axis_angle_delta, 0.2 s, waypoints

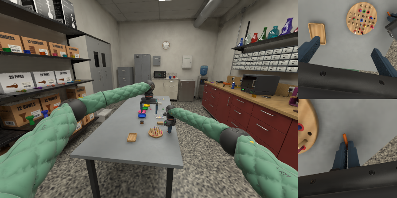R 1039 24 12, 0 0 -100, 82 -58 0, 5. L 968 197 219, 0 0 -100, 0 -100 0, 110. Camera 159 22 575, 94 20 -29, 21 -98 0

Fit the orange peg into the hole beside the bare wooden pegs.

right position: 0.0 0.0 0.3; rotation: 0.14 -0.99 -0.07 0.1; gripper: 0.0
left position: 0.1 -0.2 0.1; rotation: -0.92 0.38 0.00 0.9
